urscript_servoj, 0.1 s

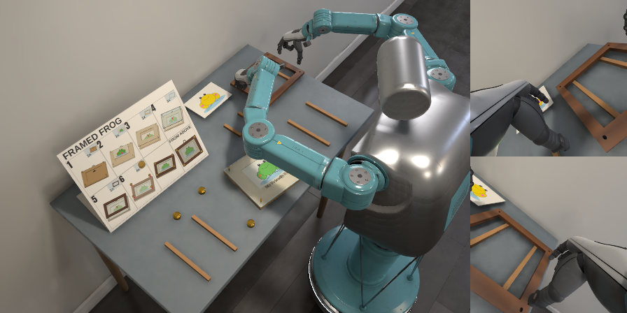R joints 98 49 -81 89 64 -65 47, 659 -263 75, -1 8 -100, 100 -2 -1, 54, tips 15 0 124, 15 94 125, 6 44 74. L joints 101 10 -85 73 55 -73 66, 665 0 76, 0 -8 -100, -100 2 0, 55, tips 15 1 125, 15 -94 125, 6 -44 74. Torso joints 188. Base. Camera -54 916 1234, 39 -46 -80, -77 -64 -1
servoj([1.7187, 0.8523, -1.4178, 1.5615, 1.1195, -1.1350, 0.8215]) # right
rq_move(111) # right
set_thumb([0.015, 0.000, 0.124]) # right
set_index([0.015, 0.094, 0.125]) # right
set_middle([0.006, 0.044, 0.074]) # right
servoj([1.7630, 0.1795, -1.4754, 1.2739, 0.9546, -1.2762, 1.1557]) # left
rq_move(108) # left
set_thumb([0.015, 0.001, 0.125]) # left
set_index([0.015, -0.094, 0.125]) # left
set_middle([0.006, -0.044, 0.074]) # left
set_torso([0.188])
set_base([0.000, 0.000, 0.0000])

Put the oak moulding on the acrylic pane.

servoj([1.7106, 0.8303, -1.4008, 1.4150, 1.1691, -1.0775, 0.6734]) # right
rq_move(109) # right
servoj([1.7639, 0.0542, -1.4681, 1.0790, 0.9512, -1.2506, 1.1180]) # left
set_index([0.015, -0.095, 0.126]) # left
set_base([0.000, 0.000, -0.0001])
